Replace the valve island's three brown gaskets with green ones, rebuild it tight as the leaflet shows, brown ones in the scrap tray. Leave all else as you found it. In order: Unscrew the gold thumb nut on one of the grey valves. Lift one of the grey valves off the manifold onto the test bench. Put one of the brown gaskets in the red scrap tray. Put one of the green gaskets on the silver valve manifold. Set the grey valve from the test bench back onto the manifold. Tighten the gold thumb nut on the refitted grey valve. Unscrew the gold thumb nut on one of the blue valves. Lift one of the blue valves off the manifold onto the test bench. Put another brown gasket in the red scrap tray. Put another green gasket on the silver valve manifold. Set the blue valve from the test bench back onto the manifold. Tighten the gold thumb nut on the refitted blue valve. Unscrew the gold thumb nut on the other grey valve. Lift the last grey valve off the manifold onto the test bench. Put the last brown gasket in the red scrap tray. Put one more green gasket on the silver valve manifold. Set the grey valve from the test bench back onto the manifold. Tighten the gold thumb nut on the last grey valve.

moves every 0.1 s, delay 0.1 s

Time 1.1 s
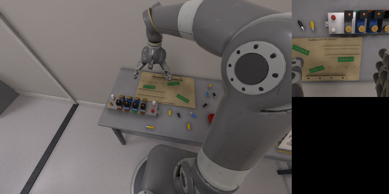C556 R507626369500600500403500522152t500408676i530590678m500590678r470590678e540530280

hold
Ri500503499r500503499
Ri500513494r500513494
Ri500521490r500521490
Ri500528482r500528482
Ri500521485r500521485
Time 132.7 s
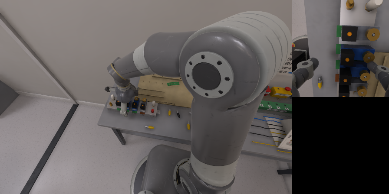C556 R473661340500600501516499599104t500441676i530625657m500568677r470623658e527532283

R498501531m500490500
R482500529m500502500
R472500511m500507501
R473500492
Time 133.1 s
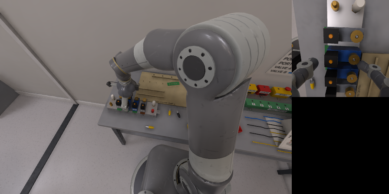C556 R471661351500600500516500599087t500440676i530625657m500550678r470623658e525536290

R489499482m500505500
R506499480
R517499485
R524500488m500496500
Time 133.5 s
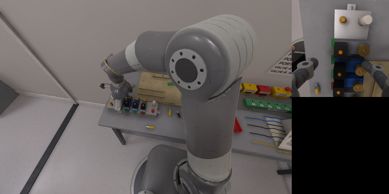C556 R466661345500600500516500599098t500440676i530625657m500561678r470623658e523535288

R521501484m500488501
R513502482m500483502
R510502499m500480502
R510502519m500481501
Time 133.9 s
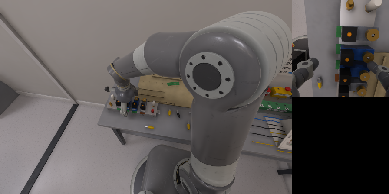C556 R473661341500600501516499599104t500441676i530625657m500568677r470623658e527532283

R498501531m500491500
R482500529m500502500
R472500511m500506500
R473500491m500507500
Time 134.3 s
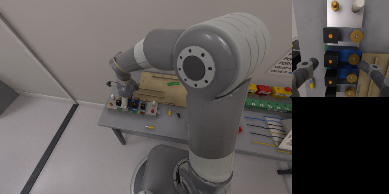C556 R471661351500600500516500599088t500440676i530625657m500551678r470623658e524536290

R489499481
R506500480
R517500486
R524500488
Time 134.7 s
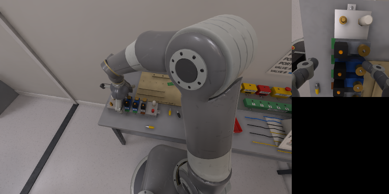C556 R466661345500600500516500599098t500440676i530625657m500562678r470623658e523535288

R522501483m500489501
R515503482m500483502
R510503499m500480502
R510502519m500480501
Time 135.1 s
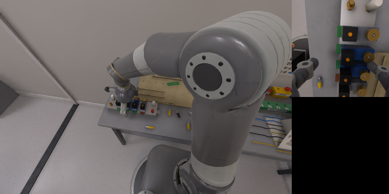C556 R472661341500600502516499599105t500441676i530625657m500569677r470623658e526532282

R499501531m500490500
R485500531m500502500
R485501518m500506500
Rm500507500
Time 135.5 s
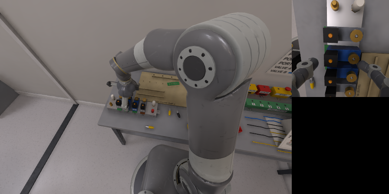C556 R472661351500600500516500599088t500440676i530625657m500551678r470623658e525536290

R501499500
hold
R500499500
R500494500
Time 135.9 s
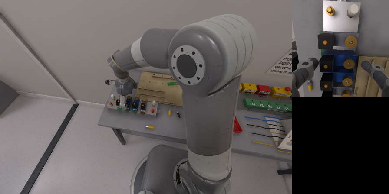C556 R470661353500600500516500599094t500440676i530625657m500557678r470623658e524536291

R501488500
R506483499
R514481497
R527487494
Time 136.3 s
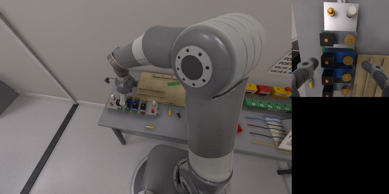C556 R472657352500600500517500599094t500440676i530625657m500557678r470623658e526535289

R538495493
R543500493
R540503493
R528510494
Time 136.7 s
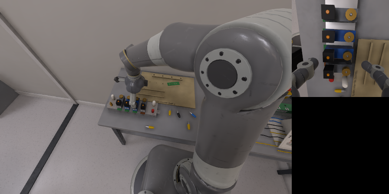C556 R486653350500600500516500599094t500440676i530625657m500557678r470623658e532531281

R516517497
R507518499
R502514500
hold
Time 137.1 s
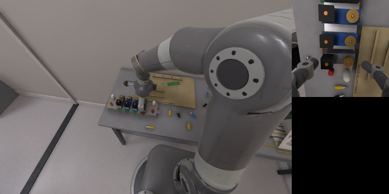C556 R495659348500600500516500599094t500440676i530625657m500557678r470623658e534530280

R499502499
hold
R500500500
R502500498
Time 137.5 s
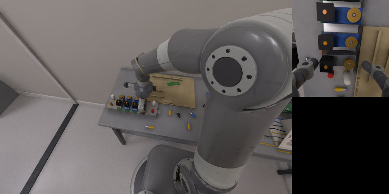C556 R495661348500600500516500599094t500440676i530625657m500557678r470623658e534531282

R510500489
R516500479
R505499479
R489499484
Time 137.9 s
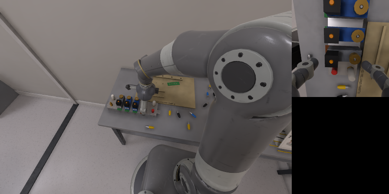C556 R499661344500600500516500599094t500440676i530625657m500557678r470623658e536529277

R478500492
R474500497
R476501492m500487501
R484502488m500482502
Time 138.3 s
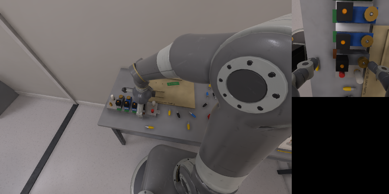C556 R492661340500600501518499598109t500440676i530625657m500572676r470623658e534529276

R492501502m500478502
R498501522m500479501
R512501529
R527501521m500502500
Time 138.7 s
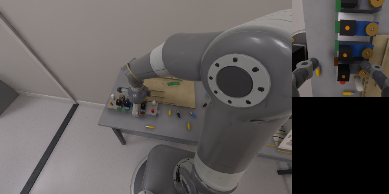C556 R488661342500600500516500599089t500441676i530625657m500553678r470623658e532530279

R531499500m500507500
R523499482m500508500
R504499479
R488500483
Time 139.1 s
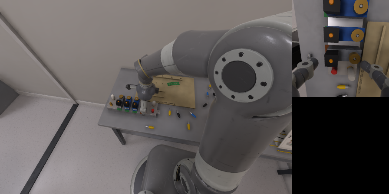C556 R499661344500600500516500599092t500440676i530625657m500555678r470623658e536529277

R479501492
R474500497
R475501492m500488501
R483502487m500482502
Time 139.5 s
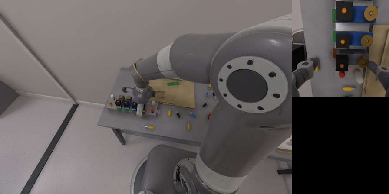C556 R492661340500600501518499598108t500440676i530625657m500571676r470623658e534529276

R491501502m500479502
R498501522m500479501
R513501529m500490500
R528501521m500502500
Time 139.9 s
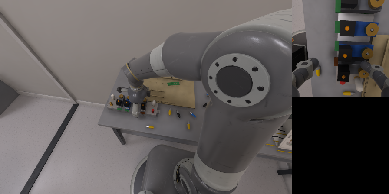C556 R488661342500600500516500599089t500441676i530625657m500553678r470623658e532530280

R530499500m500507500
R523500482
R505499478m500504500
R488499483m500502500
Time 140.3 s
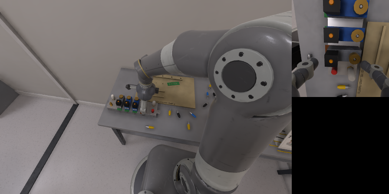C556 R499661344500600500516500599092t500440676i530625657m500555678r470623658e536529277

R478500493
R474500498
R475501492m500488501
R483501487m500482501
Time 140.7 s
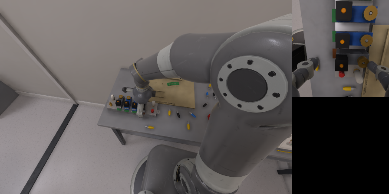C556 R492661340500600501518499598108t500440676i530625657m500571677r470623658e534529276

R491501501m500479502
R498502521m500479501
R513501529
R526500523m500502500
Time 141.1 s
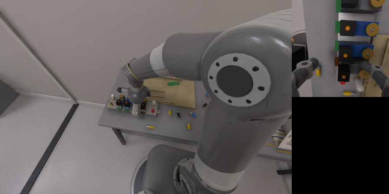C556 R488661342500600500516500599090t500441676i530625657m500553678r470623658e533530280

R520499511m500507500
R507500503
hold
Rm500502500
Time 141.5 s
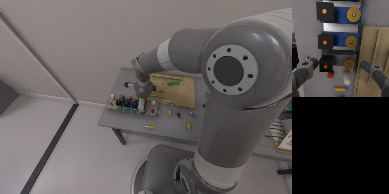C556 R495661348500600500516500599093t500440676i530625657m500556678r470623658e534531282

R502500498
R509500489
R515500479
R505499478
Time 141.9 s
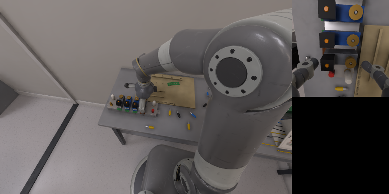C556 R497662346500600500517500599094t500440676i530625657m500557678r470623658e535530280

R489499484
R478500493
R474500497
R475500492m500488501
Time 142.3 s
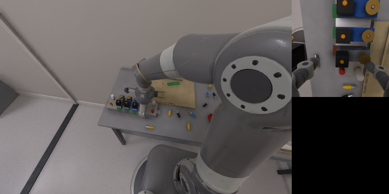C556 R495661340500600500518500598105t500440676i530625657m500568677r470623658e535529275

R482501487m500481502
R491501502m500478502
R499501522m500478501
R513501529m500490500
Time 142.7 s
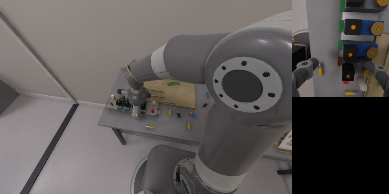C556 R488661339500600501516499599095t500441676i530625657m500559678r470623658e533530278

R527500521m500502500
R530499500m500507500
R523500482m500508500
R504499479
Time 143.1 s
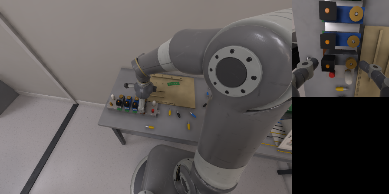C556 R497661346500600499516501599090t500440676i530625657m500553678r470623658e535530280

R489499484
R479501492
R474500497m500496500
R475500492m500488501
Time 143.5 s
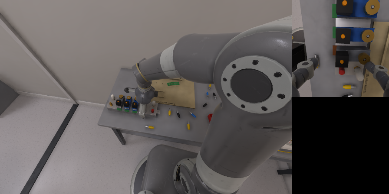C556 R495661340500600500518500598105t500440676i530625657m500568677r470623658e535529275

R483501487m500481501
R491501501m500478501
R498501521m500477501
R513500529
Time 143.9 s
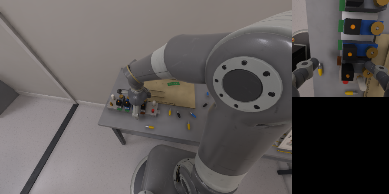C556 R488661339500600500516499599095t500441676i530625657m500559677r470623658e533530278

R527500521m500502501
R530499500m500507500
R523500482m500508500
R504499479m500505500
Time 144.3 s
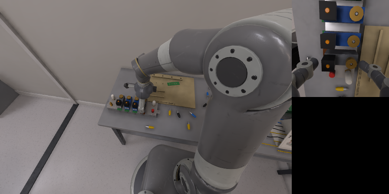C556 R497661346500600499516501599090t500440676i530625657m500553678r470623658e535530280

R488499484
R479501492
R474501497
R475500492m500488501
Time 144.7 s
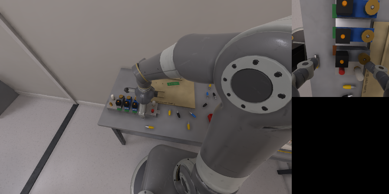C556 R495661340500600500518500598105t500440676i530625657m500568677r470623658e535529275

R483500487m500481501
R491500501m500478501
R498500521m500478501
R513501529m500490500
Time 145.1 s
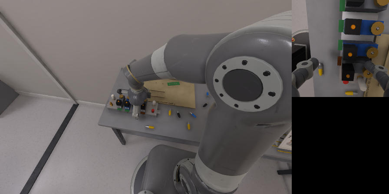C556 R488661339500600500516500599095t500441676i530625657m500559678r470623658e533530278

R526501523m500502500
R521499512m500507500
hold
Rm500505500
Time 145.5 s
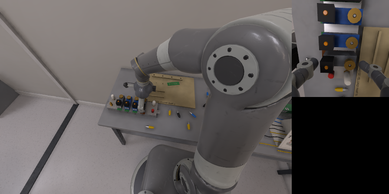C556 R495661349500600500516500599090t500440676i530625657m500553678r470623658e534531282

hold
R502500498
R510500488
R515500478
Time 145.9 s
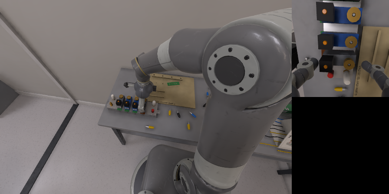C556 R495661348500600500516500599094t500440676i530625657m500557678r470623658e534531282

R505499478
R489500484
R478501493
R474500498m500495501
